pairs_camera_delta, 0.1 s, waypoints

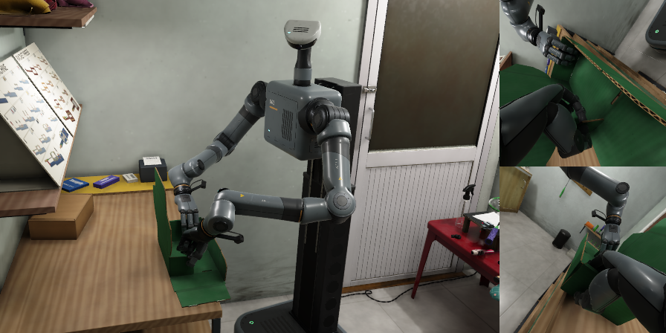R -206 232 1642, 4 100 9, 30 8 -95, 17, tips 17 32 122, 25 65 124, 6 67 123, -14 67 120. L -197 298 1415, -46 89 3, 39 24 -89, 0, tips 18 -29 109, 24 -44 105, 6 -45 63, -14 -43 56. Base. Camera 807, 4 -94 -34

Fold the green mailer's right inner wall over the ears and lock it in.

R: position x=+0 y=+0 z=-1 rotation rx=+0.2 ry=+0.0 rz=+0.1 grip=-17 thumb thumb_x=+3 thumb_y=+24 thumb_z=-9 index index_x=-1 index_y=-16 index_z=-4 middle middle_x=+0 middle_y=-7 middle_z=-1 ring ring_x=+0 ring_y=-5 ring_z=+0 | L: position x=+0 y=+1 z=+0 rotation rx=+0.0 ry=-0.3 rz=-0.1 thumb thumb_x=+2 thumb_y=-5 thumb_z=-3 index index_x=-1 index_y=+8 index_z=-7 middle middle_x=+0 middle_y=+0 middle_z=+0 ring ring_x=+0 ring_y=+0 ring_z=+0 | base forward=+0 left=+0 turn_left=+0.1
